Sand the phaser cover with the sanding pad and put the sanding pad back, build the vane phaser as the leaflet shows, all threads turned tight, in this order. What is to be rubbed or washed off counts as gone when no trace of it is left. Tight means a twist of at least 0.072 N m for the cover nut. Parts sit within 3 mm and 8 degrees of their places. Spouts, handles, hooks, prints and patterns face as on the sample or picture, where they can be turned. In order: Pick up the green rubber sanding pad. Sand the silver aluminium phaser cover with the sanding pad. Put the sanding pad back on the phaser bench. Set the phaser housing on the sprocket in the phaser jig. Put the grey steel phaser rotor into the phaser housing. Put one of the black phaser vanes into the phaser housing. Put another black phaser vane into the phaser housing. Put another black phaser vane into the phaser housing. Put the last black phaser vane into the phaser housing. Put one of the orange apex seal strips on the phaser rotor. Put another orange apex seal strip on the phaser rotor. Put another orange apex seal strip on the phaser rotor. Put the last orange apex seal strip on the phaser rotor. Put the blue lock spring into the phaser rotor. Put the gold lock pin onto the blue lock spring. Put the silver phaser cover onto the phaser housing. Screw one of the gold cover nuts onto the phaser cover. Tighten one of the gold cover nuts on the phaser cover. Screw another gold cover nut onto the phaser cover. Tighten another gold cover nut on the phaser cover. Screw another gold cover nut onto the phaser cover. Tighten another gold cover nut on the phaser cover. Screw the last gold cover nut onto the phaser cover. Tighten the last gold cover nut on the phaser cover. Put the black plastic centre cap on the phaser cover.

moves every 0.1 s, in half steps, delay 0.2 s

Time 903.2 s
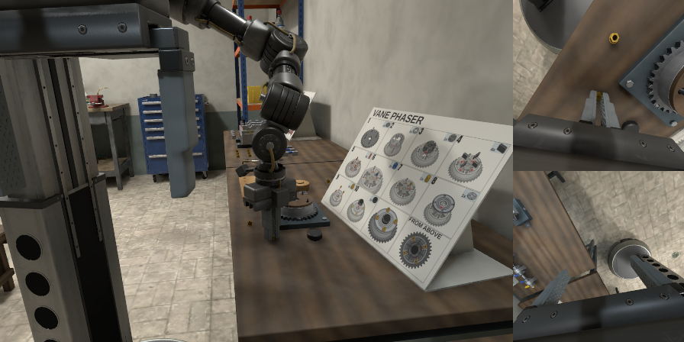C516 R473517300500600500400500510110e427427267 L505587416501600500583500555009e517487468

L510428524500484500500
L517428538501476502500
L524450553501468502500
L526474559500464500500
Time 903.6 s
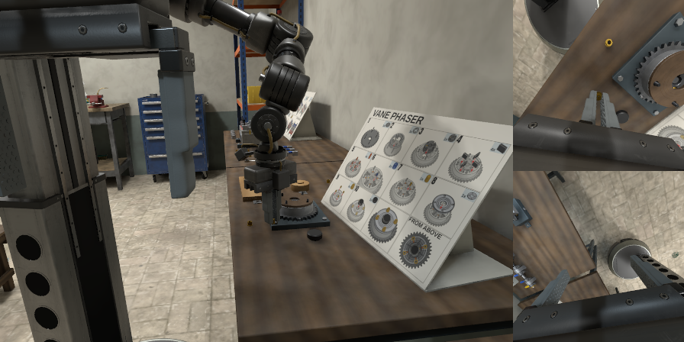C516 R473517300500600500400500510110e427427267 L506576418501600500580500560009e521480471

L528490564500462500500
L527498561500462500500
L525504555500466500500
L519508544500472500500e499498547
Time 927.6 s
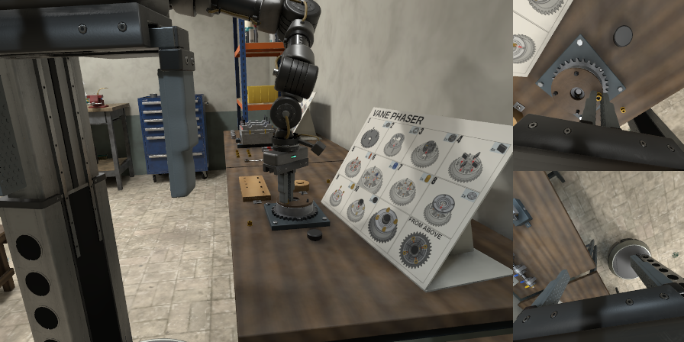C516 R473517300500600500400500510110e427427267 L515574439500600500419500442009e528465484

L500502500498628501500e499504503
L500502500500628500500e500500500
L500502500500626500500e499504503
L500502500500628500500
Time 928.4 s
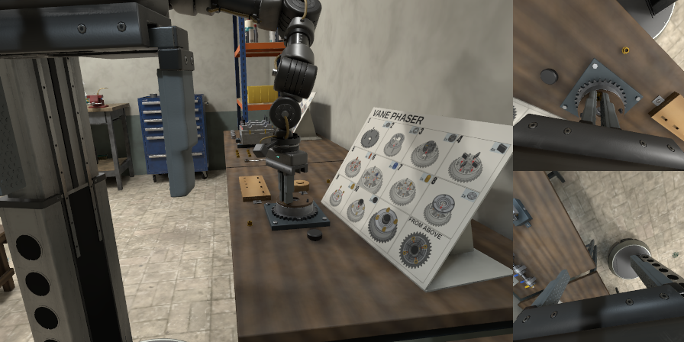C516 R472517300500600500400500510110e427427267 L515575439500600500459500591009e529464483

hold
L500500500501506502500
L501500502500494500500
L501500502500456500500
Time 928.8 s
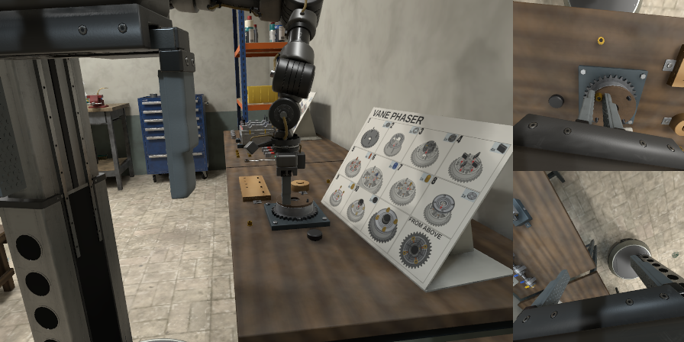C516 R473517300500600500400500510110e427427267 L515575439500600500504500600016e529458477

L500500500500410500500e497530535
L500500500500382500500
L501500502500376500500
L500500500500376500500
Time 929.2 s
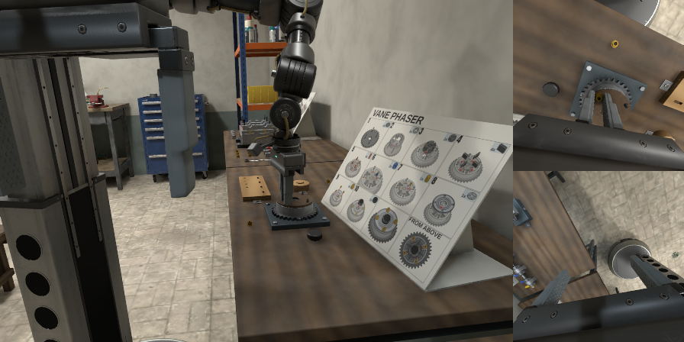C516 R472517300500600500400500510110e427427267 L515575439499600500464500593016e529461479

L498500501500376500500
L500500500502374499500
L500500500500376500500
L500500500500376500500
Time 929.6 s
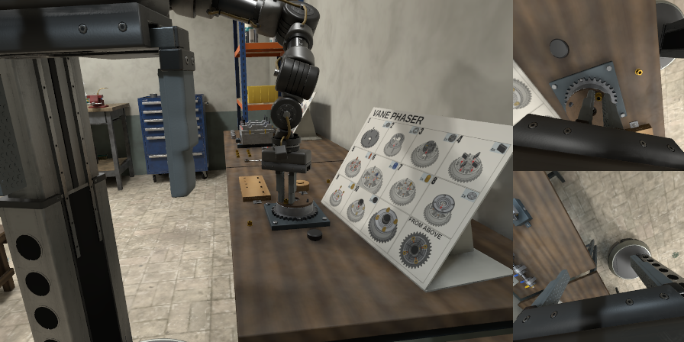C516 R473517300500600500400500510110e427427267 L515575439499600500405500533016e528468486

L501500502500374500500
L500500500502374499500
L500500500502378499500e492518507
L499500498500376500500
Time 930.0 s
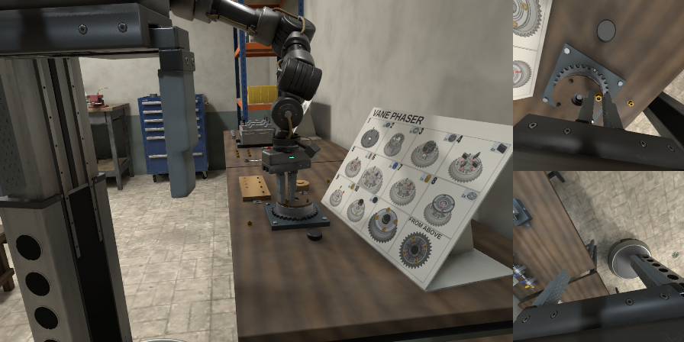C516 R473517300500600500400500510110e427427267 L516575439499600500414499449016e525474491

L500500500500376500500
L499502503500374500500
L501500502502376499500e490522508
L500500500502376499500
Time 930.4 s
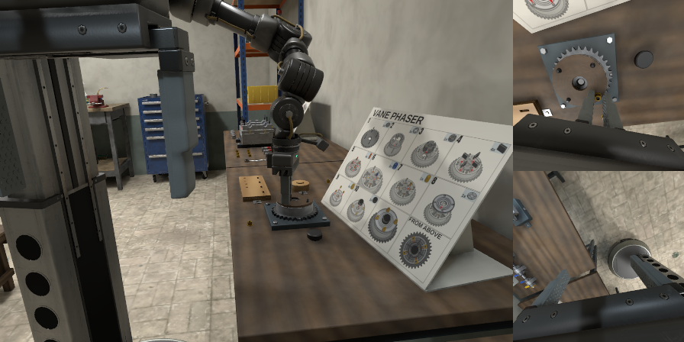C516 R473517300500600500400500510110e427427267 L515575439499600500484500401016e523479493

L499500498500376500500e499502498
L498500501500376500500e502496499
L500500500500376500500e503494497
L500500500500376500500e499500498
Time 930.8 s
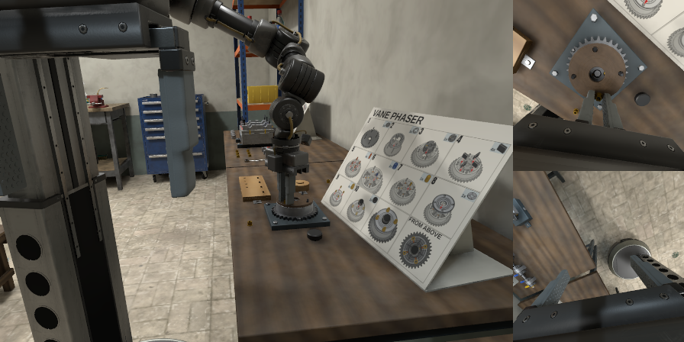C516 R473517300500600500400500510110e427427267 L515575439500600500566500424016e521483494

L500500500500376500500e498504501
L500500500500376500500e500500500
L498500501501380502484
L500498500500420500500
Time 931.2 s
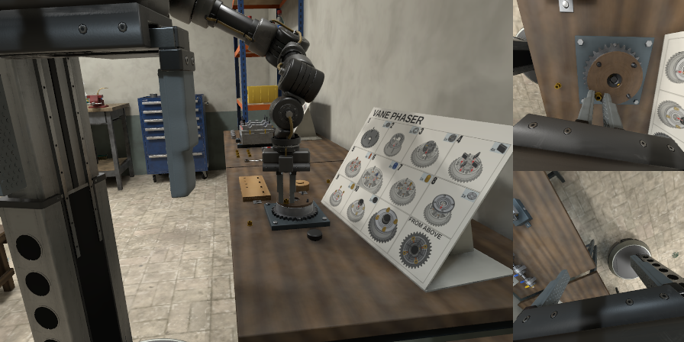C516 R473517300500600500400500510110e427427267 L515575439500600500600500501016e522482494

L501500502500464500500
hold
L500500500
hold
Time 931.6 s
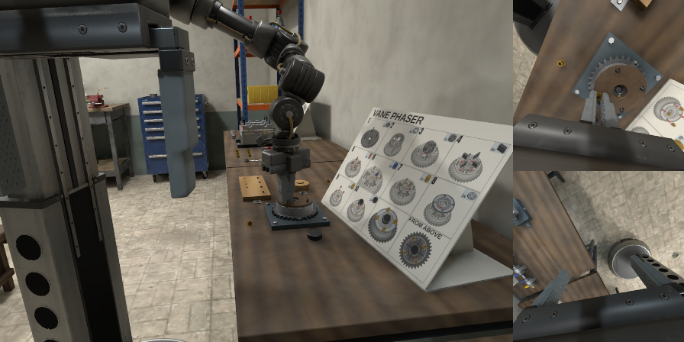C516 R473517300500600500400500510110e427427267 L515575439500600500588500547009e521484495

hold
L500500500500550500500
L500500500500598500500e513476489
L500500500500622500500
L500500500500624500500
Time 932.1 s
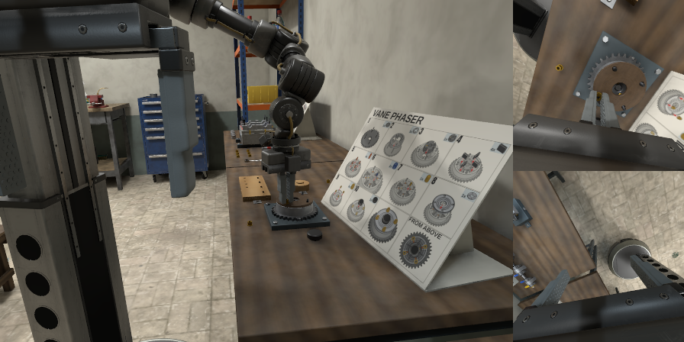C516 R472517300500600500400500510110e427427267 L515575439500600500596500526009e521483495

L500500500500624500500e514470485
L500500500500626500500
L500500500500626500500
L500500500500624500500
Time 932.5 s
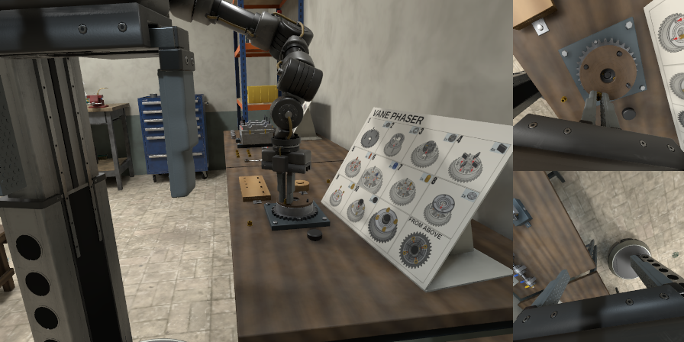C516 R473517300500600500400500510110e427427267 L515575439499600500582500443009e524477492

L500500500500624500500e511472482
L500500500498620501500
L500500500498594501500
L500500500500562500500e506482487
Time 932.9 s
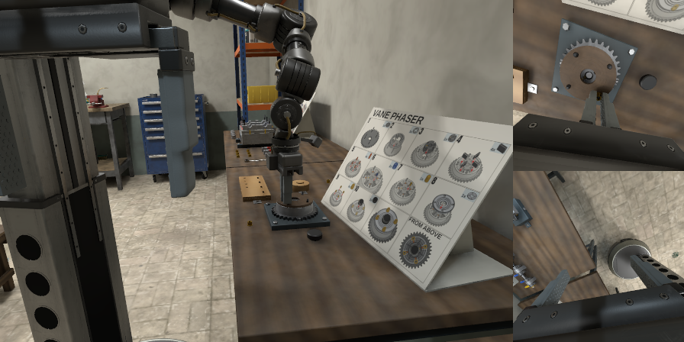C516 R473517300500600500400500510110e427427267 L515575439500600500510500400009e526472489

L500500500500546500500
L502500499500542500500
L502500499500542500500
L502500499500546500500
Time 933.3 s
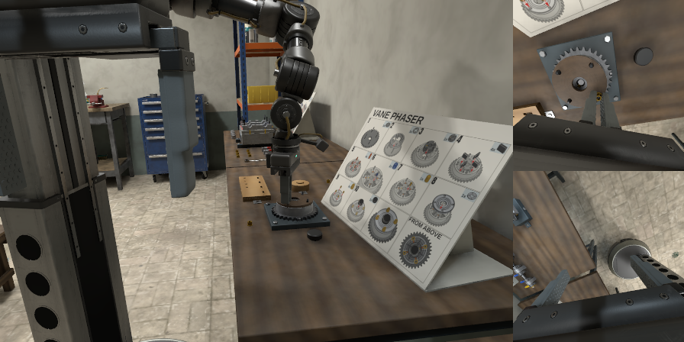C516 R473517300500600500400500510110e427427267 L515575439499600500464500407009e528468486

L500500500500574500500e501496496
L500500500500600500500
L500500500498596501500e500498500
L500500500498578501500e500502506
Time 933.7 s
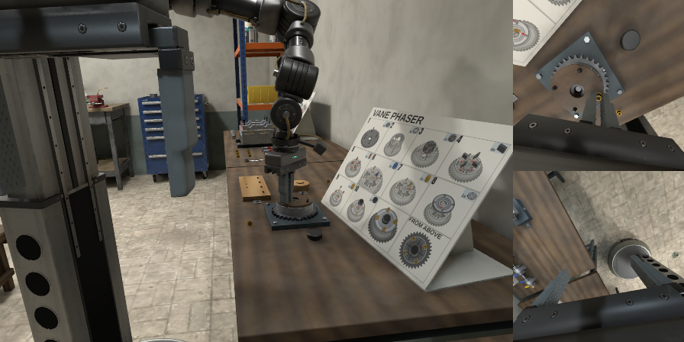C516 R473517300500600500400500510110e427427267 L515575439499600500428500430009e528466485

L500500500498568501500
L500500500500566500500e499504504
L500500500500566500500
L500500500500566500500
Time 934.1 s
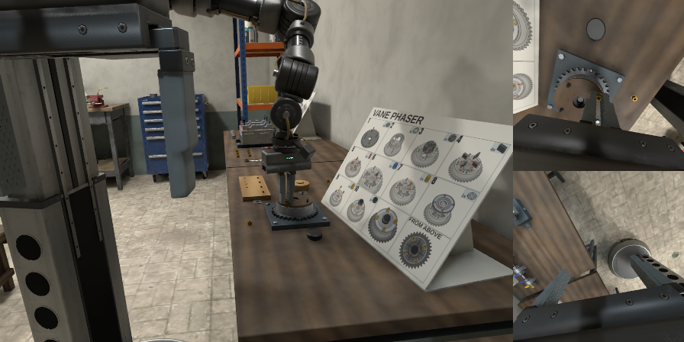C516 R473517300500600500400500510110e427427267 L515575439499600500402499479009e528466484

L500500500500566500500e501496496
L500500500498564501500e498508507
L500500500500490500500e501498502
hold
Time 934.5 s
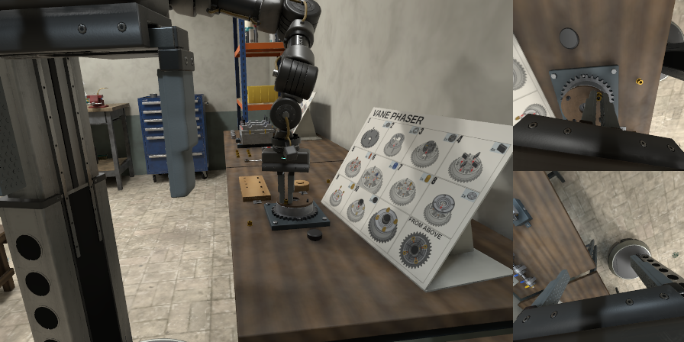C516 R472517300500600500400500510110e427427267 L515575439500600501403500525009e528465484

hold
hold
hold
L500500500500520500500e498508507
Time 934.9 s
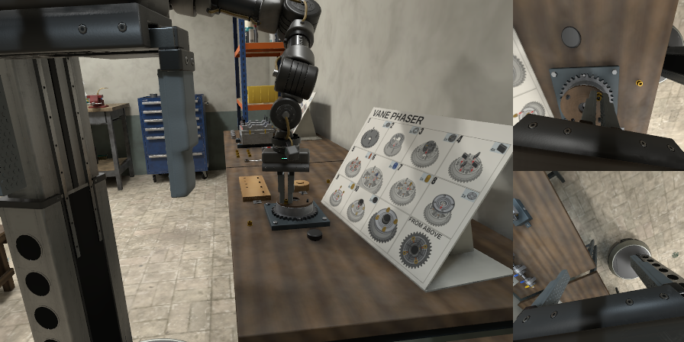C516 R472517300500600500400500510110e427427267 L515575439500600500401500516009e528465484

L500500500500538500500
L500500500500532500500e498506507
hold
hold
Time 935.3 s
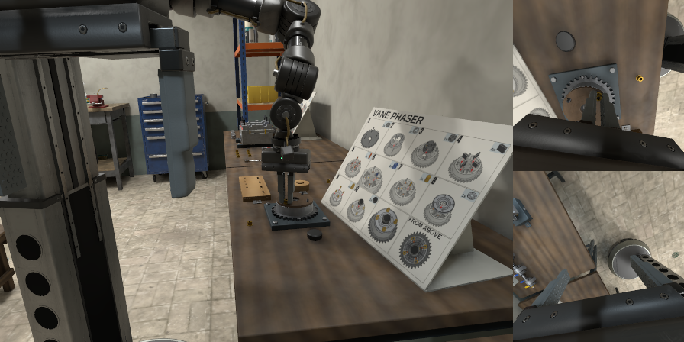C516 R473517300500600500400500510110e427427267 L515575439500600500405500531009e528466484

hold
L500500500500502500511
hold
hold
hold
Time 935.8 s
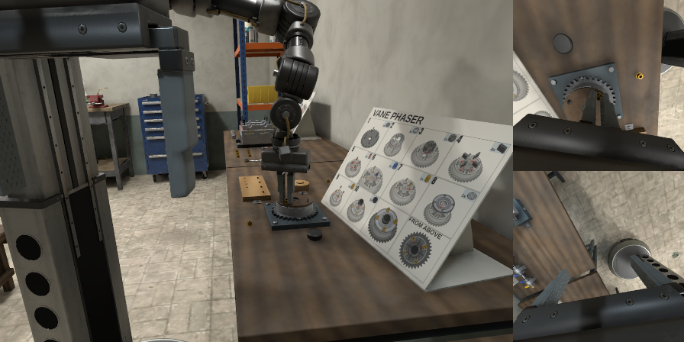C516 R473517300500600500400500510110e427427267 L515575439500600500406500534009e528467485

hold
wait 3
L500490500
L498482501500498500504
L489472499500492500500
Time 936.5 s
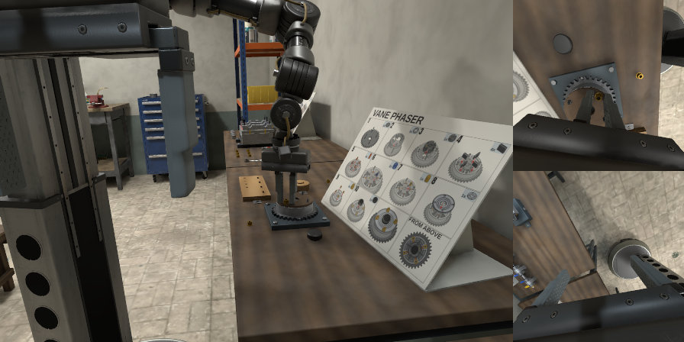C516 R473517300500600500400500510110e427427267 L515575439500600501406500534020e528467485

L478468497500484500500
L465474495498474501500
L456488494500466500500
L449498494500462500500
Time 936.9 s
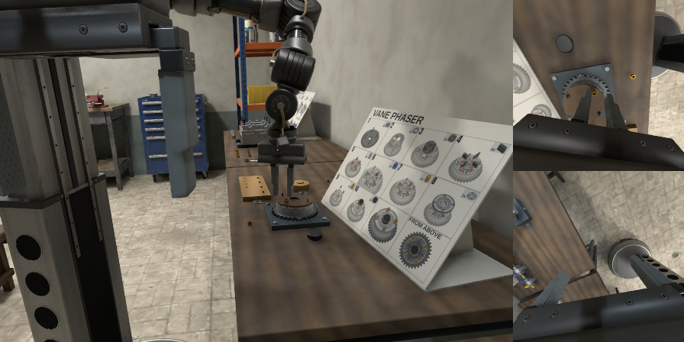C516 R473517300500600500400500510110e427427267 L513569438500600500404500527024e529464485

L451500492500462500500
L451500493500464500500
L449500494500464500500
L452504495500464500500
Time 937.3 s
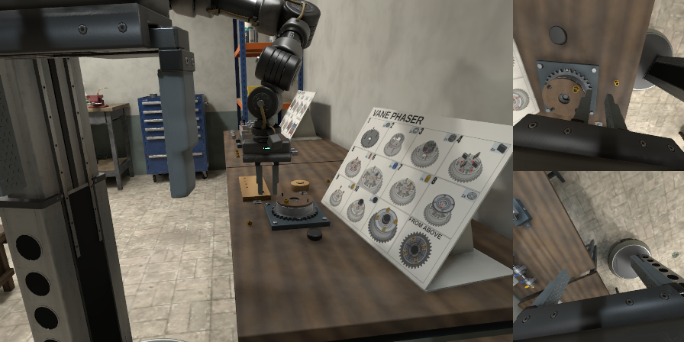C516 R473517300500600500400500510110e427427267 L503568437500600500400500501024e528467484

L456510494500466500500
L469526496500476500500e490526482
L484540497500488500500e489530491
L494550500
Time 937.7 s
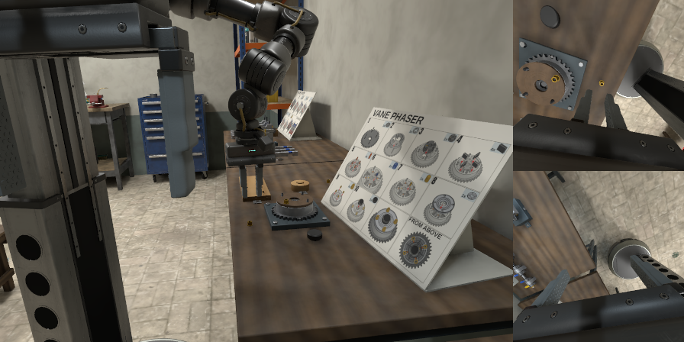C516 R472517300500600500400500510110e427427267 L493570436500600500403500477024e526472481

L498550501
L501542502
L500528500
L500514500
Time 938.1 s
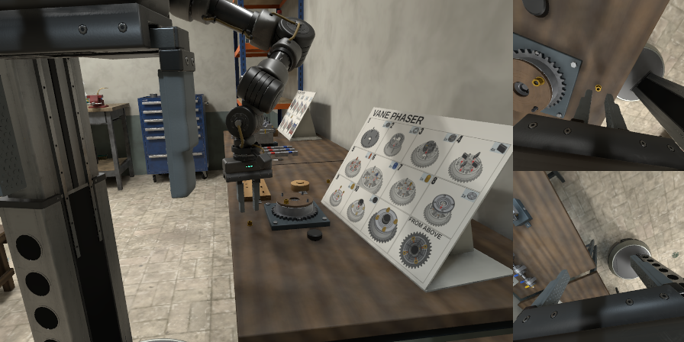C516 R473517300500600500400500510110e427427267 L492580436500600500403500474024e523479479

hold
hold
hold
L500502500500494500500
L500508500500490500500
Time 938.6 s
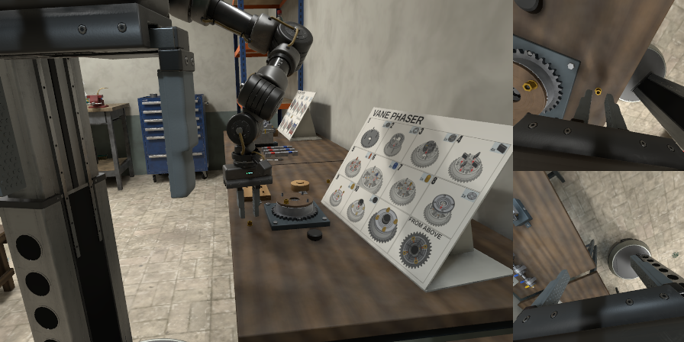C516 R473517300500600500400500510110e427427267 L492582436500600500403500474024e522481480

L500516500500490500500
L502522499500492500500
L501520502
L501514502500498500500
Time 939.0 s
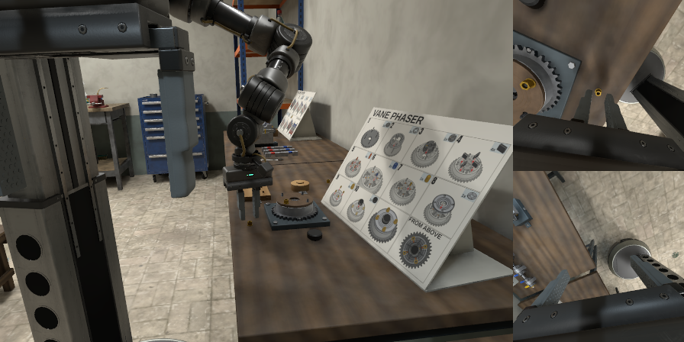C516 R473517300500600500400500510110e427427267 L492584436500600500405500469024e521483480

L500508500
hold
hold
L500498500500500500497
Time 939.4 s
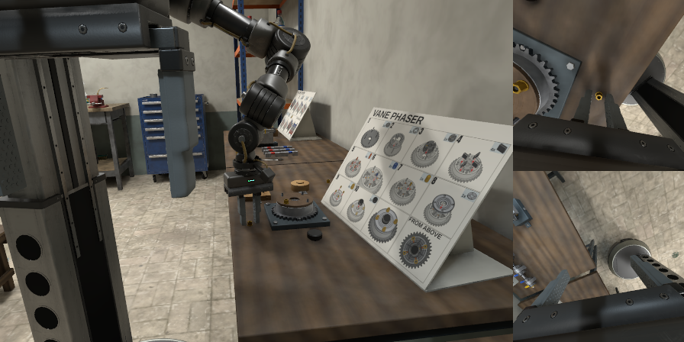C516 R473517300500600500400500510110e427427267 L492587436500600500406500467024e520485480

hold
hold
L500500500500500500497
hold
L500500500500500500497
